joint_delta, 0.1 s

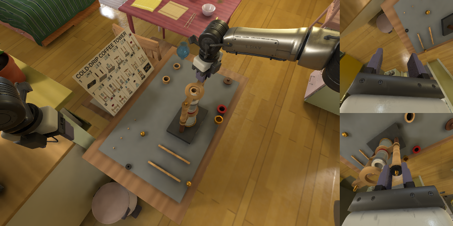R joints 96 38 -112 84 -83 73 -162, 599 -250 321, 0 0 -100, 44 -90 0, 26. L joints 95 56 -92 122 93 -90 69, 435 239 416, 0 0 -100, 3 -100 0, 61. Torso joints 748. Base. Head -15 63. Camera 221 -16 837, 43 -11 -89, -25 -97 0

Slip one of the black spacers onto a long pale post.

R498500499499499498500511 B500500500 E501500
